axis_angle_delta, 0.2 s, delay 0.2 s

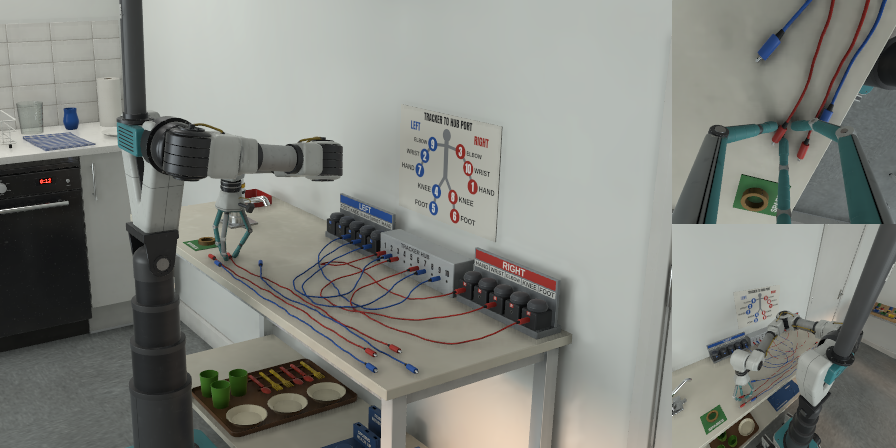R 310 219 12, -3 9 -100, -98 19 5, 23, tips 0 -18 199, 16 10 199, -15 8 199. Base. Camera -711 -2017 838, 51 81 -29, 85 -53 0

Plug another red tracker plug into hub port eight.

position: 0.1 0.0 -0.8; gripper: 1.5; thumb: 0.0 0.3 0.0; index: -0.4 -0.3 0.1; middle: 0.4 -0.2 0.0
base: 0.0 0.0 0.0
